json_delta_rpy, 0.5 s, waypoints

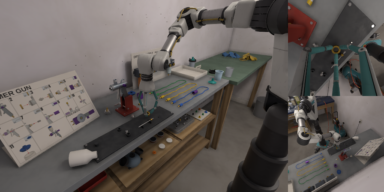R 473 -292 46, 0 0 -100, -76 65 0, 27, tips 0 -20 198, 17 10 199, -17 10 199. Base. Camera 462 434 530, 3 -89 -46, -100 -3 -2

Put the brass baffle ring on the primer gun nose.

{"arm": {"position": {"x": -0.9, "y": 0.1, "z": 53.4}, "rotation": {"roll": 0.0, "pitch": 0.1, "yaw": 0.0}, "grip": 0.07, "thumb": {"thumb_x": 0.0, "thumb_y": 13.9, "thumb_z": -4.5}, "index": {"index_x": -21.0, "index_y": -11.0, "index_z": -8.0}, "middle": {"middle_x": 19.4, "middle_y": -11.7, "middle_z": -7.7}}, "base": {"forward": 0.1, "left": -0.2, "turn_left": 0.0}}
